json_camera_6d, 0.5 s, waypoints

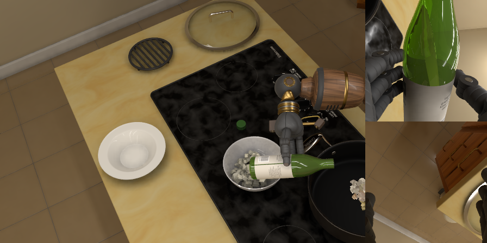R 418 -694 1894, 14 60 79, -33 78 -53, 126, tips 0 -75 145, 23 74 147, 0 74 147, -23 74 147. L 288 117 1296, -7 93 -37, -38 -37 -85, 54, tips 0 39 144, 23 -33 146, 0 -33 147, -23 -33 147. Camera 2244, -14 -60 -79
{"right": {"position": [0.418, -0.694, 1.894], "rotation": [0.933, 0.183, -0.311, -0.331, 0.778, -0.535], "gripper": 0.126, "thumb": [0.000, -0.075, 0.145], "index": [0.023, 0.074, 0.147], "middle": [0.000, 0.074, 0.147], "ring": [-0.023, 0.074, 0.147]}, "left": {"position": [0.288, 0.117, 1.296], "rotation": [0.924, -0.084, -0.373, -0.376, -0.367, -0.851], "gripper": 0.054, "thumb": [0.000, 0.039, 0.144], "index": [0.023, -0.033, 0.146], "middle": [0.000, -0.033, 0.147], "ring": [-0.023, -0.033, 0.147]}}

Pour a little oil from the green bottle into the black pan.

{"right": {"position": [0.418, -0.695, 1.895], "rotation": [0.932, 0.184, -0.311, -0.331, 0.777, -0.535], "gripper": 0.126, "thumb": [0.000, -0.075, 0.145], "index": [0.023, 0.074, 0.147], "middle": [0.000, 0.074, 0.147], "ring": [-0.023, 0.074, 0.147]}, "left": {"position": [0.288, 0.113, 1.297], "rotation": [0.950, -0.033, -0.309, -0.299, -0.374, -0.878], "gripper": 0.039, "thumb": [0.000, 0.019, 0.141], "index": [0.023, -0.021, 0.144], "middle": [0.000, -0.021, 0.144], "ring": [-0.023, -0.021, 0.144]}}
